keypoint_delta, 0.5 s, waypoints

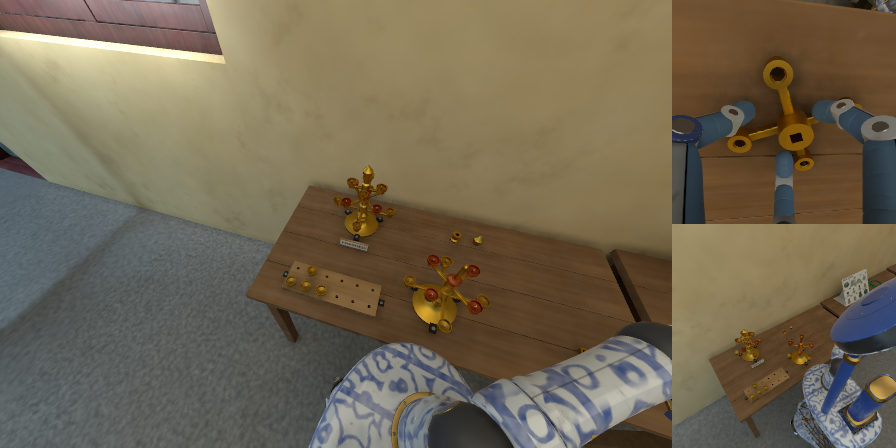R 776 802 94, -9 99 8, -73 -12 67, 58, tips 0 -37 147, 32 18 147, -32 18 146. Base. Camera 828, 0 78 63, 100 0 0

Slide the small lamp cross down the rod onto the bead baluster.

R499502500486497514515502487t500500500i486492497m514492497 B500500500
